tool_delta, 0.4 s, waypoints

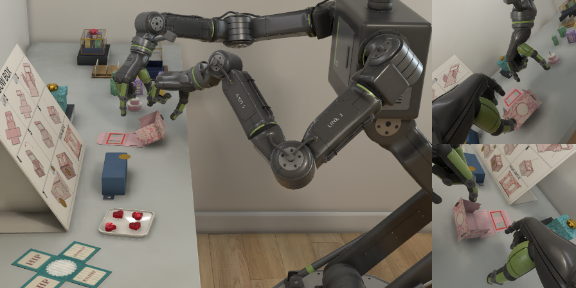R -183 696 1803, 20 98 -7, -70 9 -71, 61, tips 15 -5 124, 15 98 125, 6 44 74, -10 40 66, -22 39 60. L -110 657 1687, -33 93 16, 88 37 -32, 34, tips 15 -13 125, 15 -80 125, 6 -44 74, -10 -41 66, -21 -40 59. Base. Camera 1576, 1 41 91, 100 -4 0

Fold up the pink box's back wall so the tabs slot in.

R503490506486525516501t500500500i500500500m500500500r500500500l500500501 L501499502469505503499t500500500m500500500r500500499l500500500 B500500500
